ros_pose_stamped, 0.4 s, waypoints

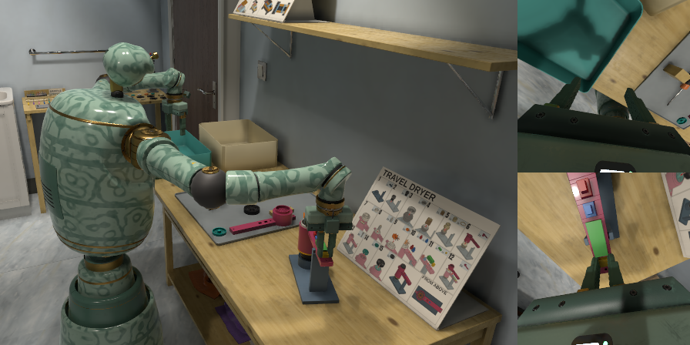R 349 -674 158, 0 0 -100, 86 -51 0, 15. L 439 301 210, 0 0 -100, 19 -98 0, 80. Base. Camera -426 -1387 792, 57 73 -38, 80 -60 3
right_pose: {position: {x: 0.3487, y: -0.6737, z: 0.1583}, orientation: {x: 0.870, y: 0.493, z: 0.000, w: 0.001}}
right_gripper: {position: 0.0150}
left_pose: {position: {x: 0.4394, y: 0.3012, z: 0.2102}, orientation: {x: 0.996, y: 0.094, z: 0.000, w: 0.000}}
left_gripper: {position: 0.0800}
base: {forward: 0.0000, left: 0.0000, turn_left: 0.000}

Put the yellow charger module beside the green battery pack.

right_pose: {position: {x: 0.3485, y: -0.6738, z: 0.1619}, orientation: {x: 0.870, y: 0.493, z: 0.000, w: 0.001}}
right_gripper: {position: 0.0300}
left_pose: {position: {x: 0.4391, y: 0.3012, z: 0.2102}, orientation: {x: 0.996, y: 0.094, z: 0.000, w: 0.002}}
base: {forward: -0.0001, left: 0.0000, turn_left: 0.000}
